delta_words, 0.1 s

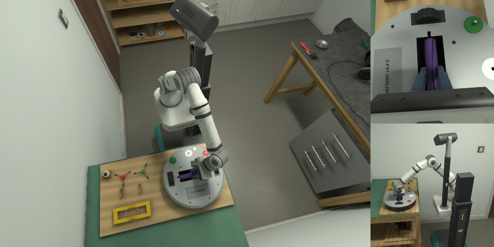R 32 986 231, -49 86 -11, -21 0 98, 24. Base. Camera 1930, -1 88 48, 100 1 0

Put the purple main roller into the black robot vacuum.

R left 1 down 1 tipaway 0 open 15 B500500500
